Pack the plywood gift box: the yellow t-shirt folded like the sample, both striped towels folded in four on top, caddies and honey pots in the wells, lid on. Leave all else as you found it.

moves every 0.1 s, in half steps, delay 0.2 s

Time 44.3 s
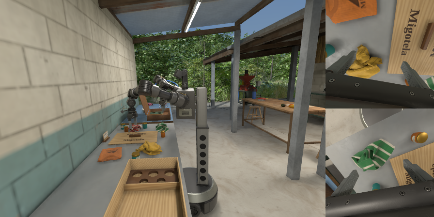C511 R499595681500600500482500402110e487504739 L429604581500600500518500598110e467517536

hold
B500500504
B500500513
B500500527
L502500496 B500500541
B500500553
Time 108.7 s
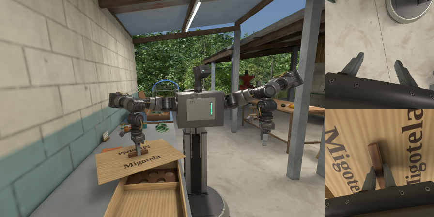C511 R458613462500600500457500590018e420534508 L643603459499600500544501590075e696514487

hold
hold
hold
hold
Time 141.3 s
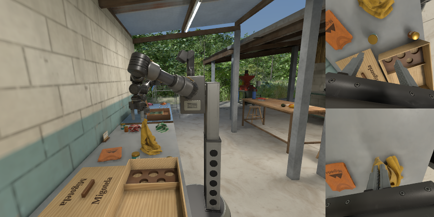C511 R453596598500600500598500520004e472503651 L453571509500600501581501441075e471484453

R497462576500510500500
R497460576500510500500
R497462574502510500500
R498466568502510500500e530470547
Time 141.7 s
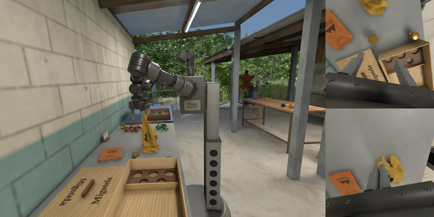C511 R452589613500600500599500514004e478498664 L453571509500600501581501441075e471484453

R499472556500508498500e527466535
R498480540500506500500e522466522
R497486528500504500500e517474514
R499492514e509486507
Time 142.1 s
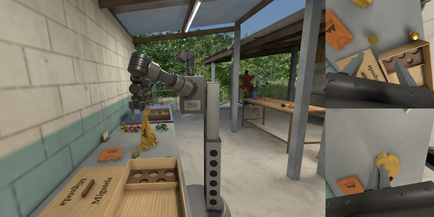C511 R452583625500600500600500509004e483492672 L453571509500600501581501441075e471483453

R499496506500502500500e504494502
hold
hold
hold
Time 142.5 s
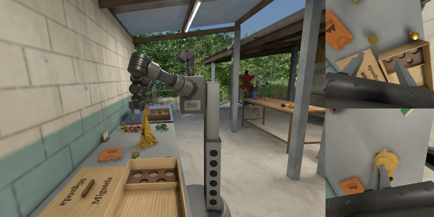C511 R451582627500600500600500507004e484490673 L453571509500600501581501441075e471483453

hold
hold
R500500498
hold
hold
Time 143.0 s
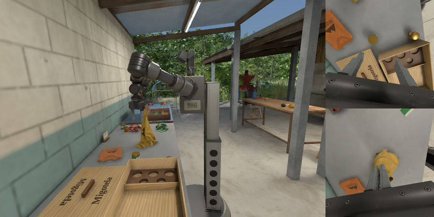C511 R451582626500600500600500507004e484490673 L453571509500600501581501441075e471483453

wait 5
R500492500e500492500 L500492500e500492500
R502478500e500478500 L500478500e500476500
R502460500e500460500 L500460500e500460500
R502446500e502448500 L502446500e502448500
